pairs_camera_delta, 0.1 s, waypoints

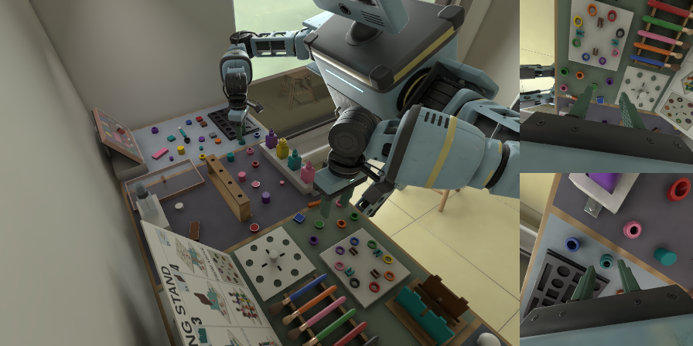R -72 -152 1077, 3 73 69, -24 67 -70, 40. L 172 78 632, 3 73 68, -85 38 -36, 48. Base. Camera 666, -3 -73 -68

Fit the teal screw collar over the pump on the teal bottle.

R: position x=+1 y=+15 z=+14 rotation rx=-0.2 ry=+0.3 rz=+0.2 grip=+1 | L: position x=+0 y=+0 z=-1 rotation rx=-0.3 ry=+0.1 rz=+0.0 | base forward=+0 left=+0 turn_left=+0.0
